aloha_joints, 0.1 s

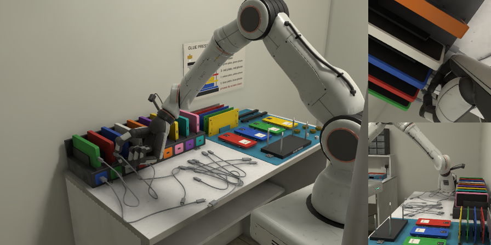R joints -8 41 94 42 65 39, 661 318 96, 0 99 -12, 2 -12 -99, 0, tips 28 53 155, 26 79 157, 9 64 89, -15 61 79, -32 59 72. Torso joints 518. Base. Camera -317 684 572, 79 -51 -34, -55 -84 -2
[-0.137, 0.724, 1.635, 0.740, 1.130, 0.682, 0.00, 0.028, 0.053, 0.155, 0.026, 0.079, 0.157, 0.009, 0.064, 0.089, -0.015, 0.061, 0.079, -0.032, 0.059, 0.072, 0.518, 0.000, 0.000, 0.000]

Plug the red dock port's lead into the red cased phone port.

[-0.136, 0.730, 1.626, 0.737, 1.132, 0.685, 0.00, 0.029, 0.080, 0.138, 0.032, 0.053, 0.139, 0.009, 0.064, 0.089, -0.015, 0.061, 0.079, -0.031, 0.059, 0.072, 0.518, 0.000, 0.000, 0.000]
